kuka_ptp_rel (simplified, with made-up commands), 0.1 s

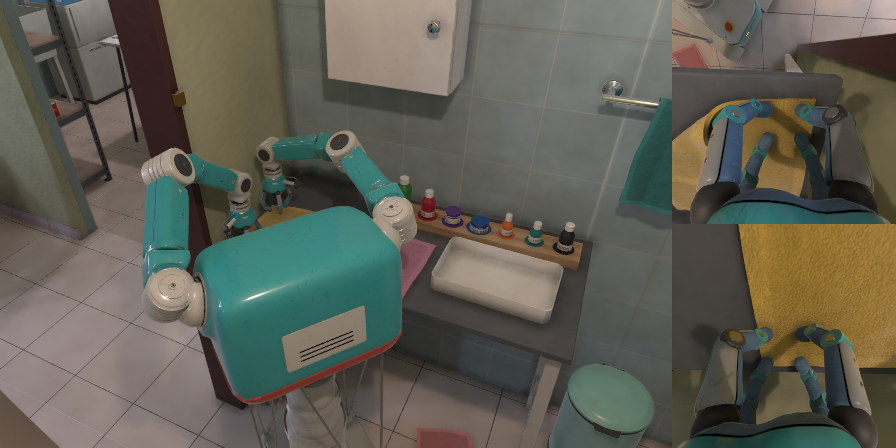R joints 101 31 -102 53 115 -75 -47, 606 -158 15, -1 -1 -100, 11 99 -1, 38, tips 0 -25 124, 26 0 124, 0 27 123, -27 0 123. L joints 126 14 -127 78 -37 51 141, 476 -2 15, 0 0 -100, 10 100 0, 38, tips 0 25 124, 26 0 123, 0 -26 123, -26 0 123. Torso joints 322. Base. Camera -824 296 1020, 73 -34 -59, -45 -89 -3

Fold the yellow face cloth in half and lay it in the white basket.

R: PTP_REL {A1 0.10, A2 0.02, A3 0.07, A4 -0.04, A5 0.02, A6 -0.15, A7 -0.03}
R: GRIP(26.6)
L: PTP_REL {A1 -0.12, A2 -0.10, A3 0.02, A4 -0.29, A5 0.01, A6 0.13, A7 -0.09}
L: GRIP(19.7)
L: SET_thumb({thumb_x 0.0, thumb_y -1.5, thumb_z 0.0})
